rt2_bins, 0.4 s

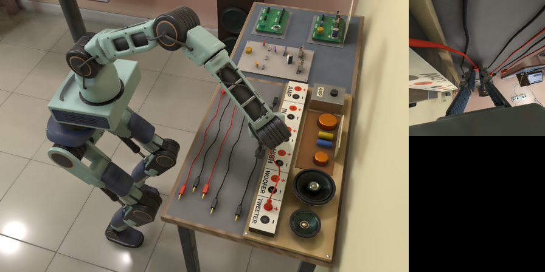R 557 13 872, -20 74 -64, -96 -26 -1, 11. Base. Camera 630 -831 1801, -19 61 -77, 97 24 -5

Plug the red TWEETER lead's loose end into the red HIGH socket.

0 128 128 143 125 124 130 255 128 128 128
